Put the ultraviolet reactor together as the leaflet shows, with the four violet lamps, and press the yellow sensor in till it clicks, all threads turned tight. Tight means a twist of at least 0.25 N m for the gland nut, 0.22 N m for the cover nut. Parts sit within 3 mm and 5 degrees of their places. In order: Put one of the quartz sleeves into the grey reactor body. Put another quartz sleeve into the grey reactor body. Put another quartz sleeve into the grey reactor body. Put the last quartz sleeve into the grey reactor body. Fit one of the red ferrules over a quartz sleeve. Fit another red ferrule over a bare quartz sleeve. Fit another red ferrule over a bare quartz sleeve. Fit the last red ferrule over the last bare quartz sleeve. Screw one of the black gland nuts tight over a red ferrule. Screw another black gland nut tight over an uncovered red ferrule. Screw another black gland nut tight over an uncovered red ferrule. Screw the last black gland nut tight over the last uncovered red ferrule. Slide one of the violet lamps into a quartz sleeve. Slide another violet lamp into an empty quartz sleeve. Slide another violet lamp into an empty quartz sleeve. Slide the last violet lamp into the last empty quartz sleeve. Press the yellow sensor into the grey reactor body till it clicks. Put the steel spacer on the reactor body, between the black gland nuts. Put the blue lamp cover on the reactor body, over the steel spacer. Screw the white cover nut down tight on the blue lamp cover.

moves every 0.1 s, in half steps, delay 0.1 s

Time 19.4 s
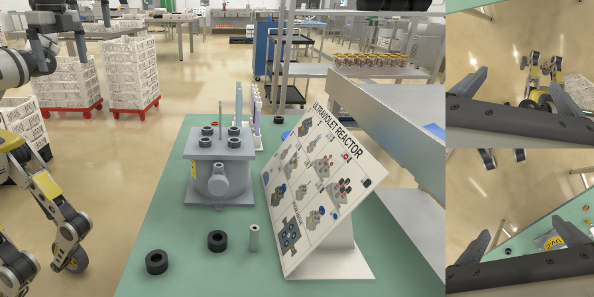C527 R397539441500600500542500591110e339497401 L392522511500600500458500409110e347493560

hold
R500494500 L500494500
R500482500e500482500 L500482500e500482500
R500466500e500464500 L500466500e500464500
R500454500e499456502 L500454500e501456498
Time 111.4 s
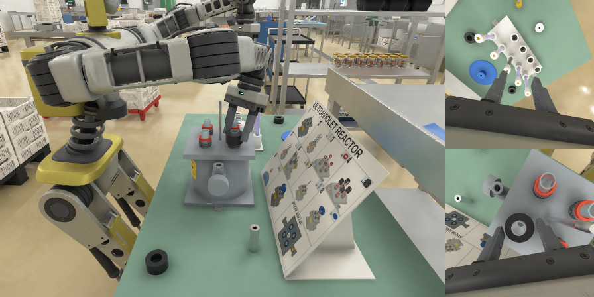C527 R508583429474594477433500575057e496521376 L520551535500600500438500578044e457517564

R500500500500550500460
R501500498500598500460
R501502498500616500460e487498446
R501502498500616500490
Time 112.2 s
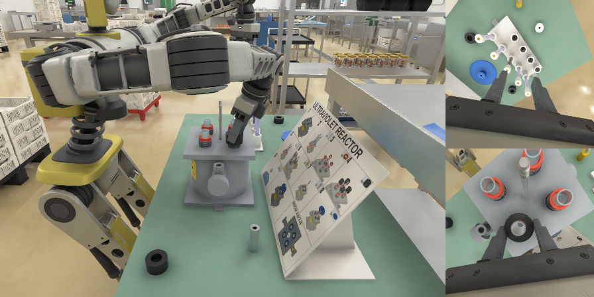C527 R508583429470594517551500586047e490521357 L520551535500600500438500578044e457518564

R500502500500612500500
R500502500500608500500e469458470
R500502500500600500500e474444490
R500502500500592500500
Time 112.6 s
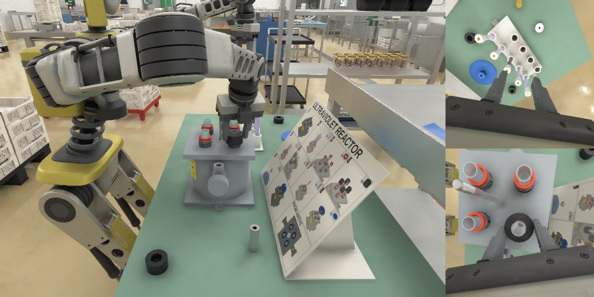C527 R508583429494594534598500519047e483513347 L520551535500600500438500578044e457517564

R500502500500588500500
R500502500500586500500
R500502500499584502500e498448543
R500502500499568502500
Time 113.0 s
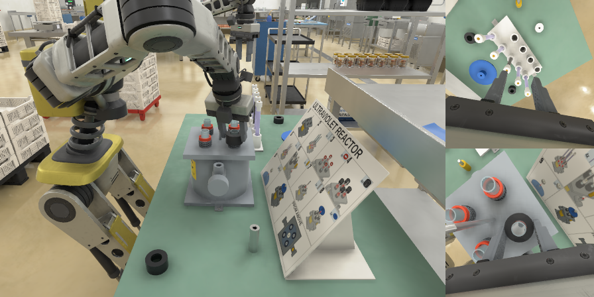C527 R508583429517594530588500453047e479502350 L519551535500600500438500578044e457518564

R500502500500536500500
hold
hold
hold
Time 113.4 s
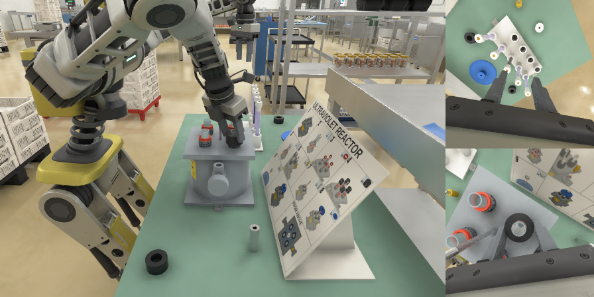C527 R508583429525594524569500428047e479496355 L520551535500600500438500578044e457517564

R502502501499464502510e508546467
R502502501499428502500e507570448
R502502499500414500500
R502498501500412500500
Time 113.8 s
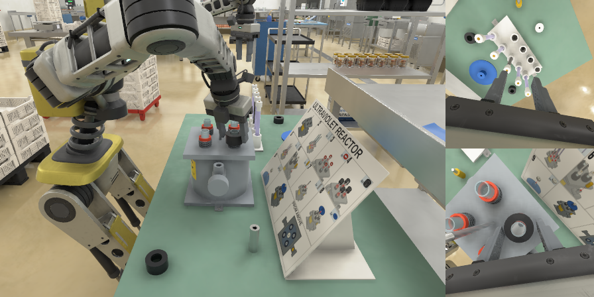C527 R508584429515594531590500456057e480504349 L520551535500600500438500578044e457518564

R500498500500410500500
R500500500500406500500
R502500501500398500500
R501500502500392500500
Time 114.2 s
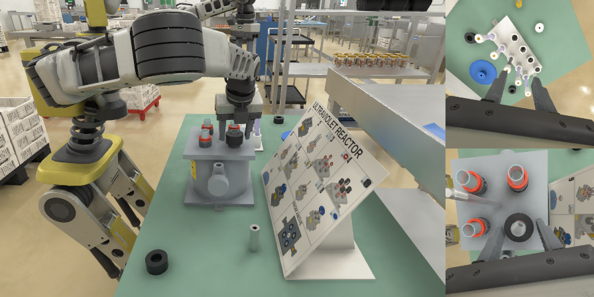C527 R508584429491594533597500524057e483514347 L520551535500600500438500578044e457518564

R499502502502388501500e534526548
R500502500502384501500
R500500500501384498500
R499500502501384498500e528506569
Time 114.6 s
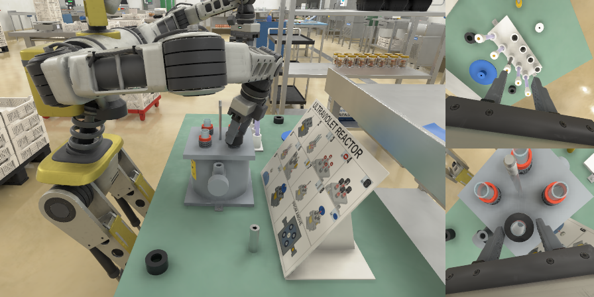C527 R508584429469594515544500590057e490521357 L520551535500600500438500578044e457517564

R499500502500384500500
R500500500500384500500
R500500500500384500500e511496553
R500500500500410500500
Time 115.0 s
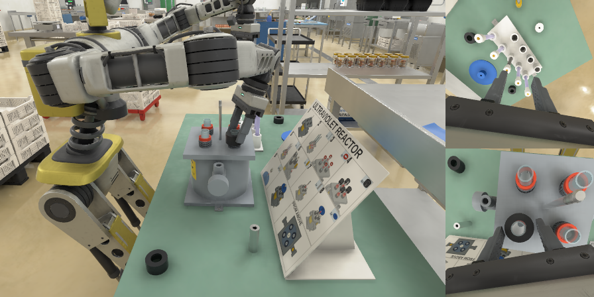C527 R508584429469594486459500591057e495523371 L520551535500600500438500578044e457518564

R502500501500458500500
hold
hold
hold
R498500499500550500460
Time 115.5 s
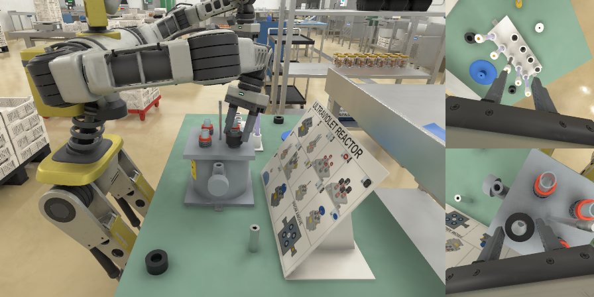C527 R508584429474594477434500575057e496522376 L520551535500600500438500578044e457518564

R498500499500598500460
R501502498500614500460e487496446
R501502498500616500490
R500502500500616500490
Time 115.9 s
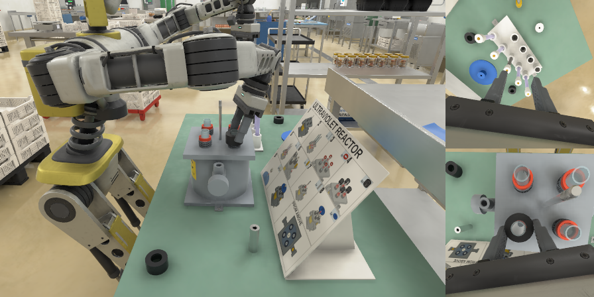C527 R508584429466594495486500599046e494522368 L520551535500600500438500578044e457517564

R500502500500616500490
R500502500500616500500e467480436
R500502500498616499500
R500502500498612499500
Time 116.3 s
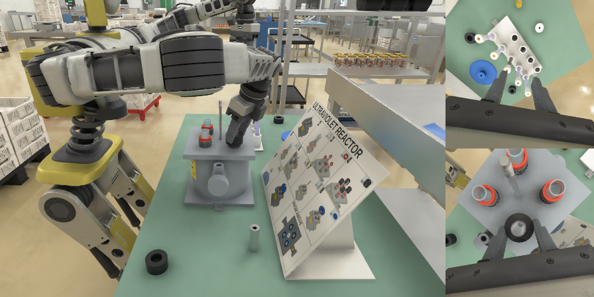C527 R508584429475594524568500573046e488520354 L520551535500600500438500578044e457517564

R500502500500606500500e469458470
R500502500500600500500
R500502500500594500500
R500502500500590500500e487448517
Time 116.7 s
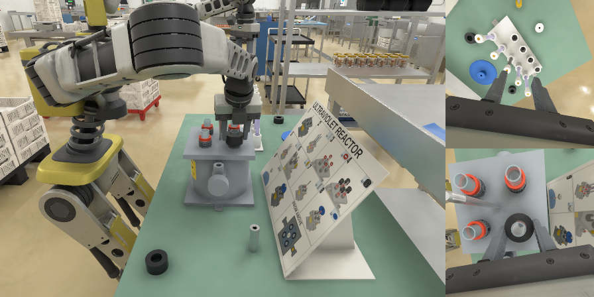C527 R508584429500594534600500501046e482511346 L519551535500600500438500578044e457517564

R500502500499588502500
R500502500499586502500
R500502500500566500500
R500502500499532502500
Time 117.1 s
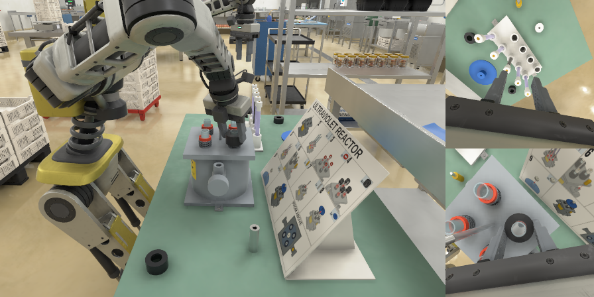C527 R508584429521594527579500438046e480500352 L519551535500600500438500578044e457518564

hold
hold
hold
R502502501500464500511e503530476
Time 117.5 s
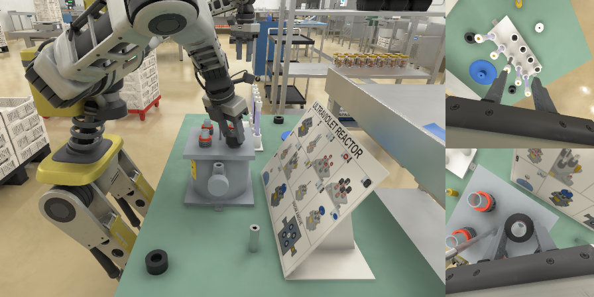C527 R508584429525594524570500428046e480499354 L520551535500600500438500578044e457518564

R502502501500428500500e505562456
R502502501499414502500
R500500500500412500500
R500498500500412500500
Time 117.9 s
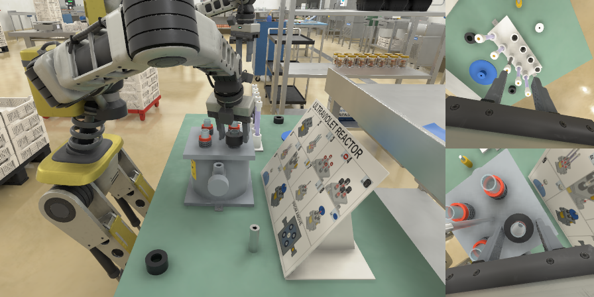C527 R508584429509594533596500472057e481508347 L520551535500600500438500578044e457518564

R502500499500406500500
R502500501500398500500
R499500502500392500500
R499500502501386498500
